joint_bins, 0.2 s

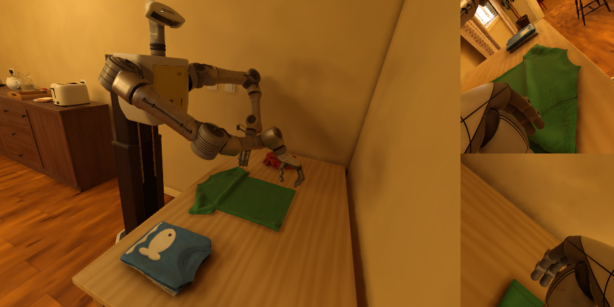R joints 64 5 -78 70 25 -73 84, 684 154 826, 1 -1 -100, 100 5 1, 48, tips 13 19 134, 25 83 135, 6 83 135, -11 84 131. L joints 63 78 -110 114 -53 14 103, 408 243 816, 0 -1 -100, -18 98 -1, 41, tips 14 -22 134, 25 -79 136, 6 -80 135, -11 -80 132. Torso joints 743. Base. Camera 777 -768 1313, -37 84 -39, 90 43 8

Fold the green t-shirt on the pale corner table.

127 123 127 118 126 132 132 118 128 128 128 128 128 128 128 128 128 128 128 128 129 127 121 131 122 118 133 98 128 130 128 128 127 128 128 128 128 128 128 128 128 128 128 128
